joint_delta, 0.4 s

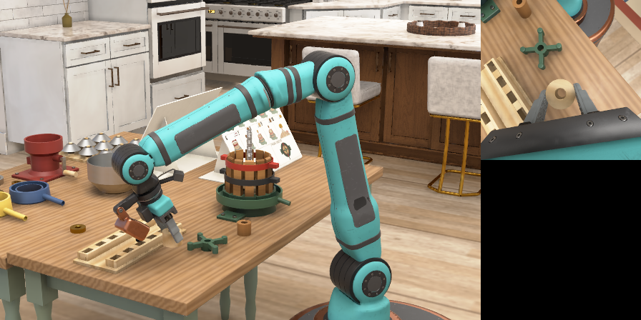R joints -46 8 105 -5 93 -10, 462 386 86, -25 -38 -89, -84 55 0, 49. Camera -358 1987 798, 35 -89 -28, -93 -37 0

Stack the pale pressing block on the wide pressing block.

R561417515470562430490
